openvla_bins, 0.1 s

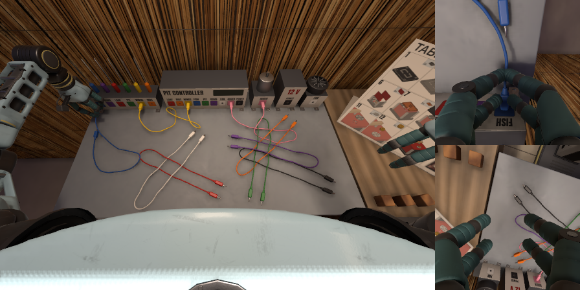R 416 18 359, 0 45 89, -95 27 -14, 40, tips 18 -28 131, 19 28 131, -19 28 131, -19 -28 131. L -483 -136 626, 0 43 90, -100 3 -2, 0, tips 19 2 131, 19 -7 132, -19 -14 130, -19 7 130. Base. Head 0 63. Camera 542, 0 -45 -89

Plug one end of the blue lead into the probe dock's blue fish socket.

128 128 128 128 128 128 90 128 128 128 128 128 128 128 128 128 128 128 128 128 128 128 128 128 128 1 128 144 139 128 113 146 128 114 143 128 143 144 128 128 128 128 128
